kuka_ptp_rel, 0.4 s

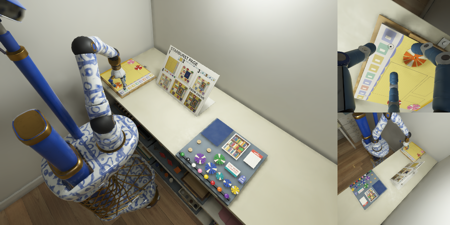R joints -63 30 -18 107 13 44 -48, 355 337 69, 0 1 -100, 7 100 1, 69, tips 0 -43 147, 36 21 147, -36 21 146. Torso joints 488. Base. Camera -65 -592 983, 42 45 -79, 73 -69 0

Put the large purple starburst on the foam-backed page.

PTP_REL {A1 6.56, A2 -8.48, A3 -2.35, A4 14.35, A5 -1.12, A6 -5.84, A7 -3.95}
GRIP(69.7)
